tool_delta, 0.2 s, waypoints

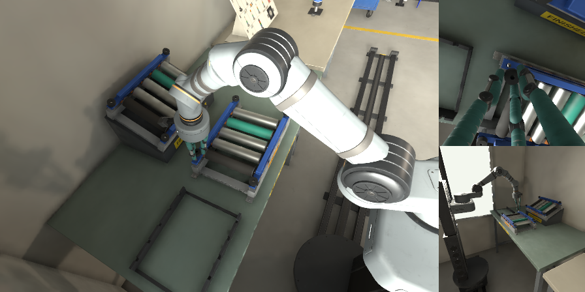R -144 674 484, -10 99 10, -56 -14 81, 28. Base. Camera 799, -8 80 60, 100 10 0

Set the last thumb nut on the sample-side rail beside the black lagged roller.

R501501502501500500492 B500500500
